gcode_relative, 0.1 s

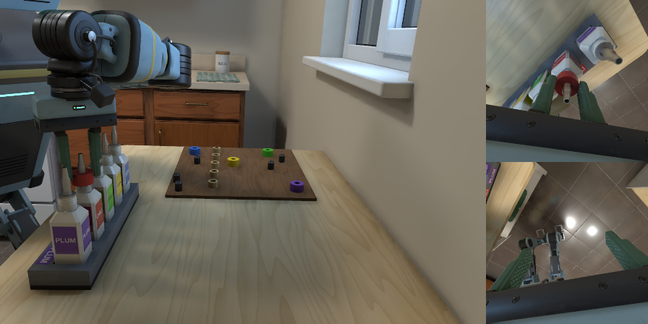R 358 -279 1041, 0 0 -100, 0 -100 0, 110. L 510 -6 932, 0 0 -100, -29 -96 0, 33. Base. Camera 1062 -317 1153, -56 76 -32, 80 60 4

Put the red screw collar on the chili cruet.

T2 G91 G1 X0.0 Y0.0 Z0.0 A0.0 B0.0 C0.0 S43.7
